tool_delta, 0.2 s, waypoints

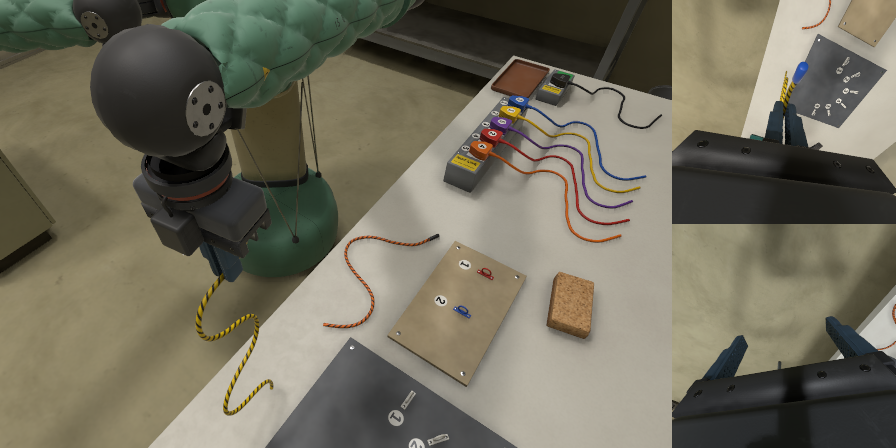R -335 468 642, 0 100 0, 100 0 2, 110. L -127 373 271, 0 100 1, 89 0 -46, 5. Camera 1502, -2 75 66, 100 3 0

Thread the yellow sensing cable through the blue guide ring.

R500500500500500500500 L523537525499499489495
